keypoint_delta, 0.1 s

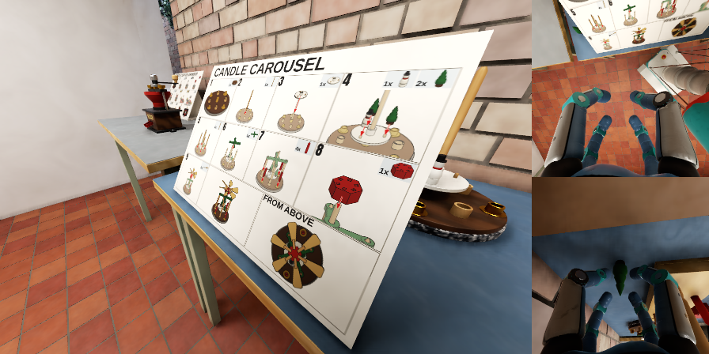R 748 176 60, -24 93 28, -96 -27 6, 39, tips 0 -26 123, 26 0 123, 0 26 123, -26 0 123. L -213 -92 192, 2 99 17, 99 0 -14, 40, tips 0 27 123, 27 0 123, 0 -27 123, -27 0 123. Base. Head 8 27. Camera 1005, 0 46 89, 100 0 0

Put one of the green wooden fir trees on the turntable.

R499521499493498501508503500t500503499i496500500m500496499r504500500 L500500500495500500504500499t500500501i500500500m500500500r500500500 B500500500
